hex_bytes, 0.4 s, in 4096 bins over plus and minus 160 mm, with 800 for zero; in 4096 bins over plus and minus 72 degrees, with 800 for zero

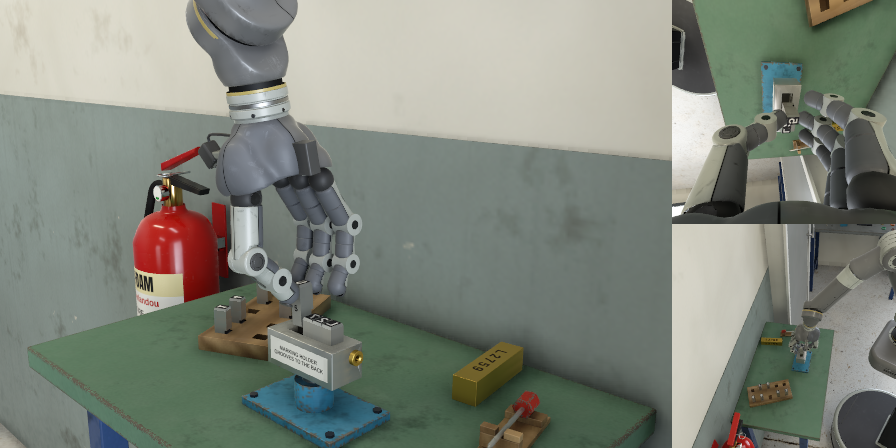R -46 232 701, 15 99 5, 69 -14 71, 14, tips 0 -8 174, 30 34 178, 0 29 178, -30 34 178. Camera 377, 0 23 97, 100 0 0

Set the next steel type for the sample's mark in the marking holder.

7FC7D98F9800800800FF0800800800800800800800800800800800800
